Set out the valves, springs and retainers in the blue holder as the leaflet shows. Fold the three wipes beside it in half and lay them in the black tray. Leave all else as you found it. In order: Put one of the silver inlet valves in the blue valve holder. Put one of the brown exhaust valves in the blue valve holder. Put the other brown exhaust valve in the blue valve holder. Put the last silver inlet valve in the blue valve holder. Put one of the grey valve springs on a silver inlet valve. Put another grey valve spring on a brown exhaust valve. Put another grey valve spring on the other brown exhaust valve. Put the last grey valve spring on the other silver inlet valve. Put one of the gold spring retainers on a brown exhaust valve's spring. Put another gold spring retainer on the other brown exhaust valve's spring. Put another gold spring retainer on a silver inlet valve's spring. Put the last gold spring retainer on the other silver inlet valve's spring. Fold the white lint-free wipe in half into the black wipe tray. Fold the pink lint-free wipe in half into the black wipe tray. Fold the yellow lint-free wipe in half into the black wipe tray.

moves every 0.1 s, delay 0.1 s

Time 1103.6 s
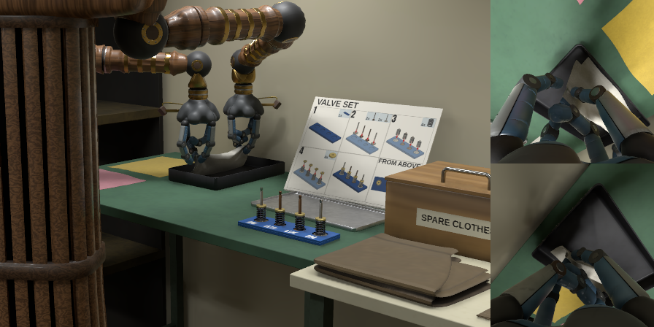C512 R494619885500600500433500425000t500535615i510500679m500493639r491500678e520515789 L459619847500600500426500567000t500509678i537500679m500490678r526500614e355541837

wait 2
Rt500499505
Rt500499504
hold
Rt500499505
R500499498t500500506 L499499498
R501500497t500500507 L501501497
R503501496 L503502496
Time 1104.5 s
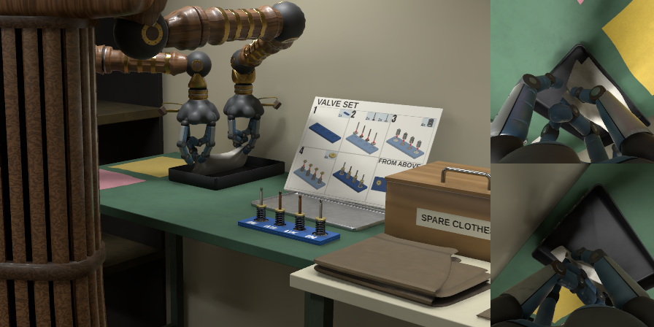C512 R494619885500600500433500425000t500535615i510500679m500493639r491500678e520515789 L459619847500600500426500567000t500509678i537500679m500490678r526500614e355541837

R505503495 L504503495
R506504494 L505504495
R506504493t500499505 L506505495
R506504493t500499504 L506505494
R507504494 L506504494
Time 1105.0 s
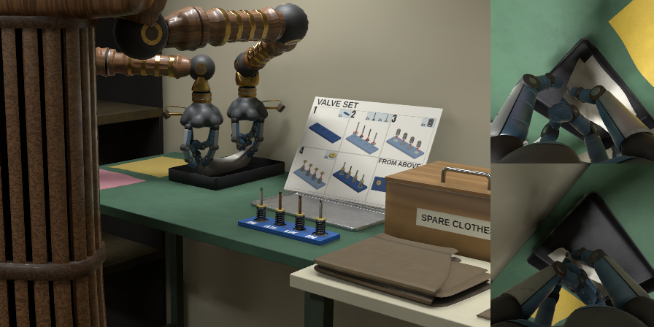C512 R498622882500600500433500425000t500535615i510500679m500493640r491500678e523517786 L463622845500600500426500567000t500509678i537500679m500490678r526500614e359543834

R507504494t500499505 L505504494
R505504494t500499506 L505505495
R504505494t500499507e500504500 L504505495e510501495
R504504495e500504500 L504504495e509500495
R504504495e500505500 L503504495e509503495
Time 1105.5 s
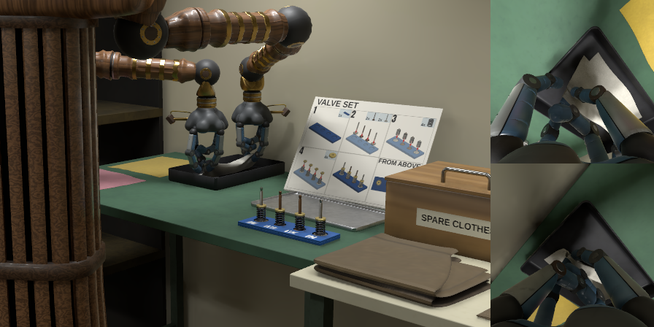C512 R501625879500600500433500425000t500535615i510500679m500493639r491500678e524518784 L466625842500600500426500567000t500509678i537500679m500490678r526500614e362544833

R504505495 L503505495e508504495
R504504495t500499505 L504505496
R504504495t500499504 L504505496
R503504496 L503504495
R502503497t500499505 L502502496
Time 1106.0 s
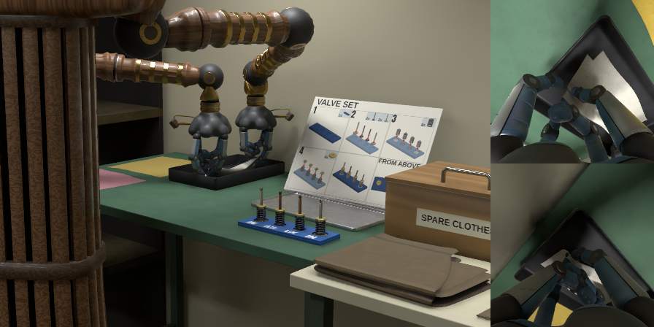C512 R504629877500600500433500425000t500535615i510500679m500493640r491500678e525519781 L469628840500600500426500567000t500509678i537500679m500490678r526500614e366545830

R501502497500500500500t500499506 L501501498
Rt500500507
Li501499500
Li502499500
Li503499500
